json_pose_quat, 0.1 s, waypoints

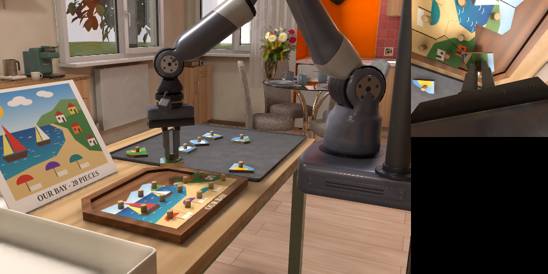R 449 279 81, -1 -1 -100, 76 65 -1, 11. Base. Camera -79 1138 376, 44 -87 -24, -89 -45 0
{"arm": {"position": [0.449, 0.279, 0.081], "rotation": [0.002, -0.415, -0.910, 0.007], "gripper": 0.011}, "base": [0.000, 0.000, 0.000]}

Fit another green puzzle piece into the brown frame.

{"arm": {"position": [0.450, 0.316, 0.064], "rotation": [0.000, -0.570, -0.821, 0.004], "gripper": 0.000}}
